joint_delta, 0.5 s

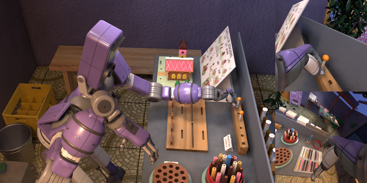R joints 148 62 -64 108 -86 110 -134, 417 -270 1284, 0 0 -100, 100 0 0, 96, tips 15 -12 123, 21 106 124, 4 106 125, -13 107 122. L joints 58 32 -3 72 -9 -62 106, 658 513 881, 71 2 -71, 3 -100 0, 9, tips 15 -30 124, 15 -64 125, 6 -44 74, -10 -40 66. Torso joints 414. Base. Camera 715 -905 2171, -31 68 -66, 92 39 -3

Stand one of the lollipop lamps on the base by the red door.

L503498499491497506503491t500495500i501507500m500500500r500500500 B500500500
